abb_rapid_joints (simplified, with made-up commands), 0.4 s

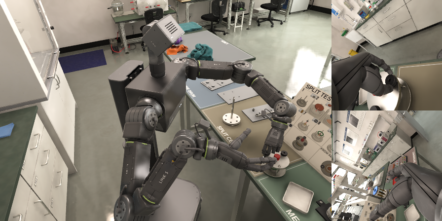R joints 16 54 19 141 49 -67 132, 476 -272 409, 69 73 5, 71 -65 -27, 81, tips 13 -10 103, 18 89 104, 3 90 105, -11 90 102, -24 88 86. L joints 84 25 -95 74 121 -61 -65, 538 22 97, 0 -1 -100, 21 98 -1, 9, tips 6 -24 104, 21 -53 105, 6 -38 58, -8 -35 52, -18 -34 47. Torso joints 743. Base. Camera 434 -729 852, -36 72 -60, 92 39 -8
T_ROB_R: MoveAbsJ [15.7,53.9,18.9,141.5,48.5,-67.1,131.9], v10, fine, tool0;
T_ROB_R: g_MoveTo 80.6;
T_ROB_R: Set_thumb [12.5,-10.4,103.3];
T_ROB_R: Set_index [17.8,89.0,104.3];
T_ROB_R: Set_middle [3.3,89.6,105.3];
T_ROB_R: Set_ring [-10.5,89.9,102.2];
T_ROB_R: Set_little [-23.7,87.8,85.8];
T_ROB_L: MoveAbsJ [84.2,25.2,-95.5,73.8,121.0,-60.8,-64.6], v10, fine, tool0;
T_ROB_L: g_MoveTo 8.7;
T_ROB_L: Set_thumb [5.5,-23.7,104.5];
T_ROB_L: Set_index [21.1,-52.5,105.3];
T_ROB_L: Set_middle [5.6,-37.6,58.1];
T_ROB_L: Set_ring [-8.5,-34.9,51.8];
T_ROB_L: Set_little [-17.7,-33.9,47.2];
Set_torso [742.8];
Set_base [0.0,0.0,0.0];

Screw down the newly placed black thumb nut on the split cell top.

T_ROB_R: MoveAbsJ [15.7,53.9,18.9,141.5,48.6,-67.0,131.9], v10, fine, tool0;
T_ROB_L: MoveAbsJ [84.2,25.1,-95.5,73.7,121.0,-60.9,-64.7], v10, fine, tool0;
T_ROB_L: g_MoveTo 3.1;
T_ROB_L: Set_thumb [-2.6,-26.3,104.5];
T_ROB_L: Set_index [27.2,-51.2,105.3];
T_ROB_L: Set_middle [5.5,-37.7,57.6];
T_ROB_L: Set_ring [-8.6,-34.8,51.3];
T_ROB_L: Set_little [-17.3,-33.9,47.4];
Set_base [-0.1,0.1,0.0];
